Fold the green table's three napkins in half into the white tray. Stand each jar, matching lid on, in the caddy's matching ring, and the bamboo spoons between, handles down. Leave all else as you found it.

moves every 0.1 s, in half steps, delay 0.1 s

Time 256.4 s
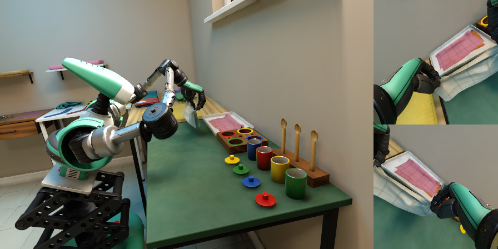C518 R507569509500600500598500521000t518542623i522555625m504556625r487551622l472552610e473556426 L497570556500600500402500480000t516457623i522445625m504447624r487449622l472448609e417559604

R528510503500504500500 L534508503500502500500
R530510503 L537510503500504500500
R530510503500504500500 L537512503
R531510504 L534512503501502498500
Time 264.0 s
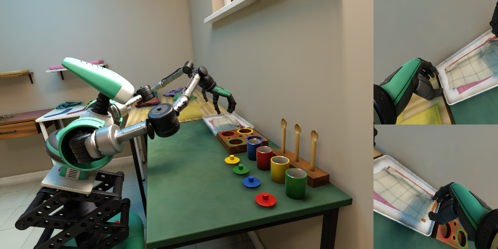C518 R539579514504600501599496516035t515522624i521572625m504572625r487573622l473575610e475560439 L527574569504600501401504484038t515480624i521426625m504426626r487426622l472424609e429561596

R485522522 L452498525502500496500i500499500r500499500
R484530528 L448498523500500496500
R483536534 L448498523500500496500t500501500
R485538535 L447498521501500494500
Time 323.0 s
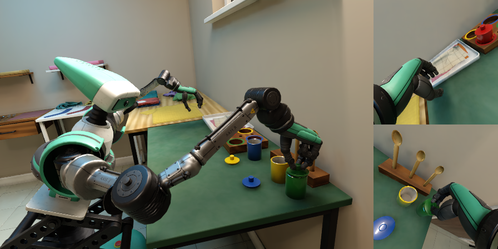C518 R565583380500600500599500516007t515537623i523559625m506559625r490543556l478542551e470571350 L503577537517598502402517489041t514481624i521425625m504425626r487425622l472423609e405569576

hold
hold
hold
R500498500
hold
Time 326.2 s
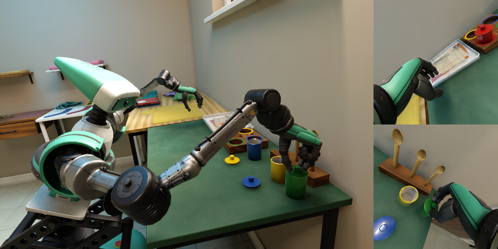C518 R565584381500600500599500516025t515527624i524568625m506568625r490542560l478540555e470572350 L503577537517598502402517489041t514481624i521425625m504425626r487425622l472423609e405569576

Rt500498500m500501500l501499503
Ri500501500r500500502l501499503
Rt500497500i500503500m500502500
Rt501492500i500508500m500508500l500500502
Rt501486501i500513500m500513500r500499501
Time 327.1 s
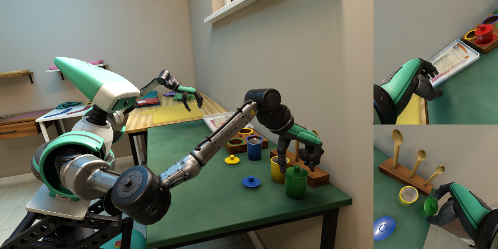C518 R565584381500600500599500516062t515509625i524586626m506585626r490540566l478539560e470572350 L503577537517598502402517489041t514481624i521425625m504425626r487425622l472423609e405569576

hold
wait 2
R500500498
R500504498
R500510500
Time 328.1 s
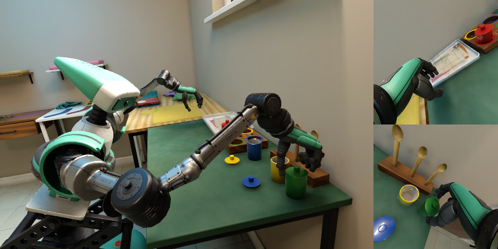C518 R565586381500600500599500516065t515507624i524587626m507587626r490540566l478539560e470573349 L503577537517598502402517489041t514481624i521425625m504425626r487425622l472423609e405569576

R500512500
R500510500
R498510500
R498510500
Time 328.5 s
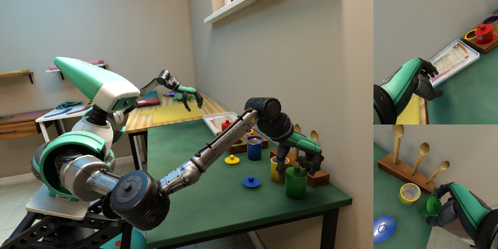C518 R565589381500600500599500516065t515507624i524587626m507587626r490540566l478539560e469574349 L503577537517598502402517489041t514481624i521425625m504425626r487425622l472423609e405569576

R500510500
R500510500
hold
hold
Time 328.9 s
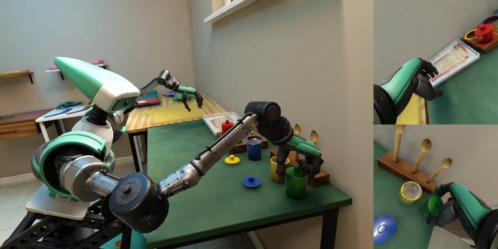C518 R565591381500600500599500516065t515507624i524587626m507587626r490540566l478539560e469575348 L503577537517598502402517489041t514481624i521425625m504425626r487425622l472423609e405569576

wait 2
Rt500502500m500499500
Rt500506500i500496500m500495500
hold
Rt500505500i500496500m500495500
Rt500504500i500496500m500495500
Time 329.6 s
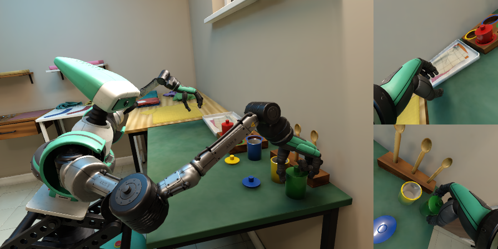C518 R565591381500600500599500516057t515511624i524584626m506583626r490540566l478539560e469575348 L503577537517598502402517489041t514481624i521425625m504425626r487425622l472423609e405569576

Rt500504500i500495500m500495500
Rt500504500m500495500
Rt500504500i500495500m500494500
Rt500499500i500495500m500499500
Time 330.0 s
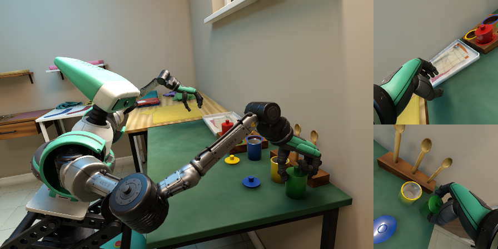C518 R565591381500600500599500516049t515515624i524579626m506578626r490540566l478539560e469575348 L503577537517598502402517489041t514481624i521425625m504425626r487425622l472423609e405569576

Ri500494500
Rt500505500i500498500m500497499
Rt501515498i499496499m500493498r500500498l501500498
Rt502523496i499493498m500489497r500500497
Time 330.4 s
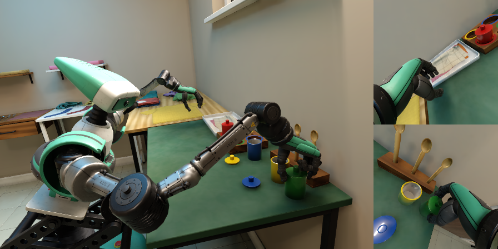C518 R565591381500600500599500516048t515513624i524576626m506577626r490540566l478539560e469575348 L503577537517598502402517489041t514481624i521425625m504425626r487425622l472423609e405569576

Ri499491498l501500497
Rt501522496i499490498m499488497r500500497
Rt501521496r500500497l501500497
hold
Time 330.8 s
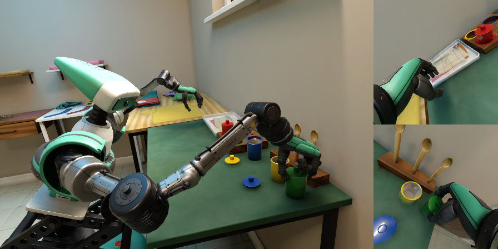C518 R565591381500600500599500516045t515516624i524576625m506576625r490540562l479539557e469575348 L503577537517598502402517489041t514481624i521425625m504425626r487425622l472423609e405569576

Rr500500497l500500498
R500494498l500500498
R500488498
R498472500r500501497l500501498
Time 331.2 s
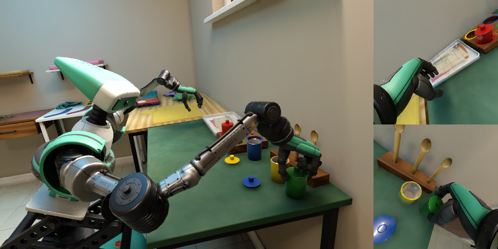C518 R565591381500600500599500516045t515516624i524576625m506576625r490540559l479539554e469575348 L503577537517598502402517489041t514481624i521425625m504425626r487425622l472423609e405569576

R496458501
R493440505
R486428512r500501499l500501499
R481434519
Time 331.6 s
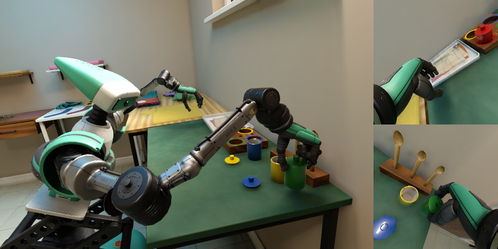C518 R564581381500600500599500516045t515516624i524576625m506576625r490541557l479540552e470572350 L503577537517598502402517489041t514481624i521425625m504425626r487425622l472423609e405569576

R478452526
R475470536r499502499l500501499e498488502
R473480549e500488502
R470488557
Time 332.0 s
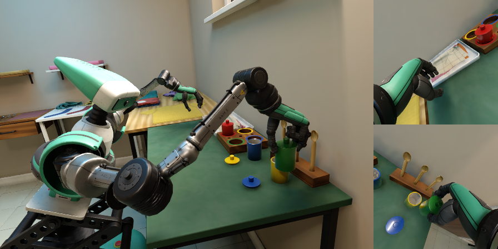C518 R559572388500600500599500516045t515516624i524576625m506576625r490542556l478542551e471568352 L503577537517598502402517489041t514481624i521425625m504425626r487425622l472423609e405569576

R470494567
R472494571
R474496569
R478496568
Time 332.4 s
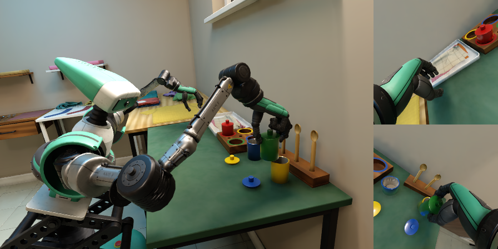C518 R554571402500600500599500516045t515516624i524576625m506576625r490543556l478542551e472567353 L503577537517598502402517489041t514481624i521425625m504425626r487425622l472423609e405569576

R482498567
R484500567
R485500565
R484498565t500521496e515490530
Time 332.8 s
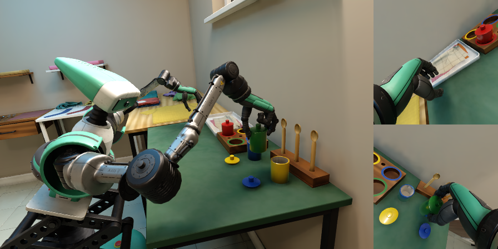C518 R550571416500600500599500516045t515516624i524576625m506576625r490543556l478542551e476567359 L503577537517598502402517489041t514481624i521425625m504425626r487425622l472423609e405569576

R484498567e513488530
R484500567
R486500567
R487500565
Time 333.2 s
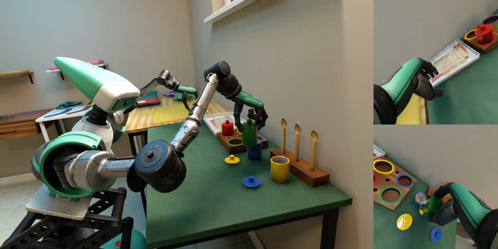C518 R547571431500600500599500516045t515516624i524576625m506576625r490543556l478542551e479565366 L503577537517598502402517489041t514481624i521425625m504425626r487425622l472423609e405569576

R485500565
R484502567
R486504569
R486508569e509490543
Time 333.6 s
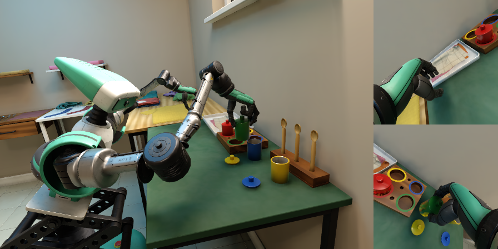C518 R544572445500600500599500516045t514516624i524576625m506576625r490543556l478542551e482564375 L503577537517598502402517489041t514481624i521425625m504425626r487425622l472423609e405569576

R486514569
R489518558
R492526540
R495526523
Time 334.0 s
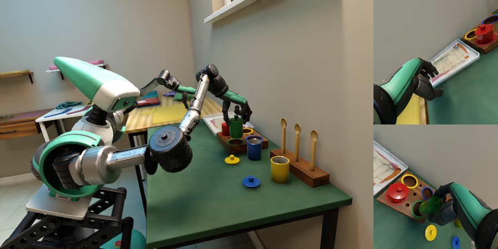C518 R542575458500600500599500516045t514516624i524576625m506576625r490543556l478542551e484563384 L503577537517598502402517489041t514481624i521425625m504425626r487425622l472423609e405569576

R498522510
R499512504
R498504500
hold
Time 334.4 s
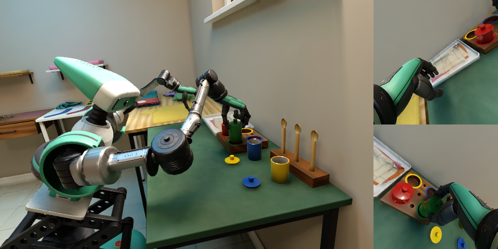C518 R542580461500600500599500516045t514516624i524576625m506576625r490543556l478542551e484565385 L503577537517598502402517489041t514481624i521425625m504425626r487425622l472423609e405569576

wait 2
R500500500
R502506500
R502510498
R500510498
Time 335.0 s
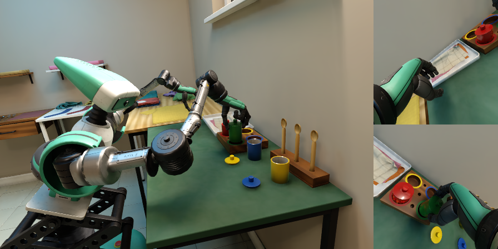C518 R542580460500600500599500516045t514516624i524576625m506576625r490543556l478542551e484566385 L503577537517598502402517489041t514481624i521425625m504425626r487425622l472423609e405569576

R498508500
R498508500
R498510500
R500510498
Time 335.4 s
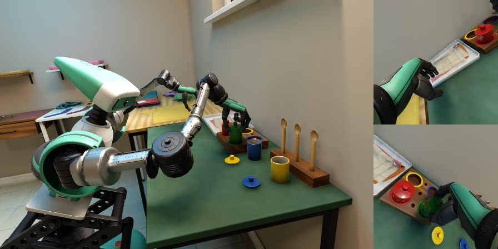C518 R542583460500600500599500516045t514516624i524576625m506576625r490543556l478542551e485567385 L503577537517598502402517489041t514481624i521425625m504425626r487425622l472423609e405569576

R500510498
R500510500
R498510500
R498508500
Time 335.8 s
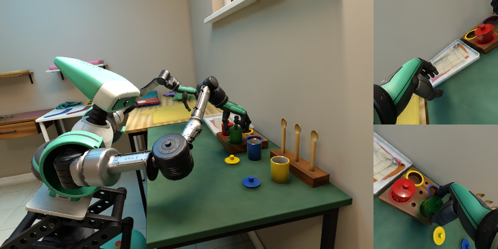C518 R542586460500600500599500516045t514516624i524576625m506576625r490543556l478542551e485569384 L503577537517598502402517489041t514481624i521425625m504425626r487425622l472423609e405569576

R498508500
R500508500
R500508500
R500506500
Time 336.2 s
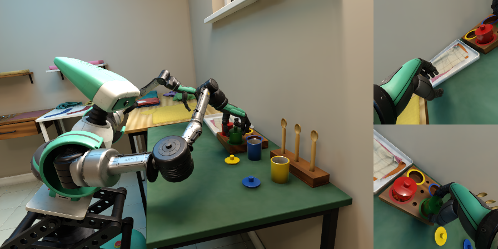C518 R542588460500600500599500516045t514516624i524576625m506576625r490543556l478542551e485570384 L503577537517598502402517489041t514481624i521425625m504425626r487425622l472423609e405569576

R500508500
R500498500
hold
hold
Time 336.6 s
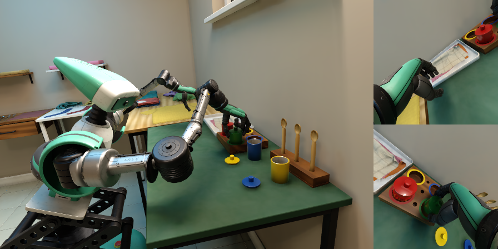C518 R542588460500600500599500516045t514516624i524576625m506576625r490543556l478542551e485570384 L503577537517598502402517489041t514481624i521425625m504425626r487425622l472423609e405569576

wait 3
Rt501512498i499495499m500494498
Rt500501500i500499500m500499500
Rt500499500i500501500m500501500
Rt500499500i500502500m500501500
Rt500499500i500502500m500502500
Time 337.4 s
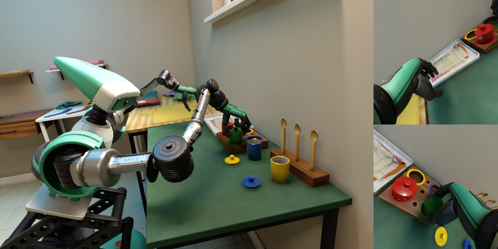C518 R542588460500600500599500516048t514514624i524577625m506578625r490543556l478542551e485570384 L503577537517598502402517489041t514481624i521425625m504425626r487425622l472423609e405569576

Rt500498500i500503500m500503500
Rt500492500i500507500m500508500r500499502l500499501
Rt500493500i500507500r500498506l501498505
Rt501496500r500499505l500499504
Rr500499503l501498504
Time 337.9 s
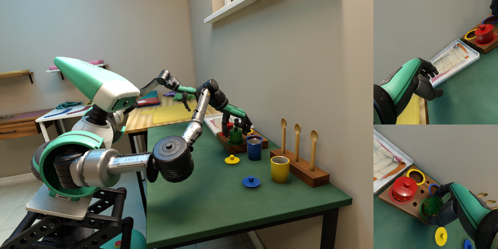C518 R542588460500600500599500516061t514508624i523584625m506585625r490542558l478541552e485570384 L503577537517598502402517489041t514481624i521425625m504425626r487425622l472423609e405569576

Rr500500502l501499504
Rr500500502l501499504
Rr500500502
Rr500500502
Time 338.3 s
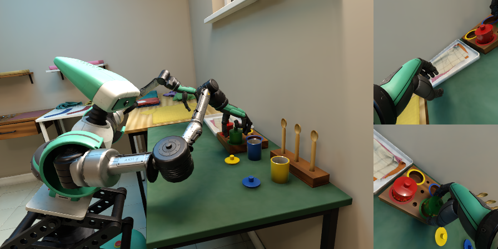C518 R542588460500600500599500516063t515508624i524585625m506586625r490541562l479539558e485570384 L503577537517598502402517489041t514481624i521425625m504425626r487425622l472423609e405569576

Rr500500502l500500501
R498496498r500500502
R498490498
R500478500r500499501
R500462500
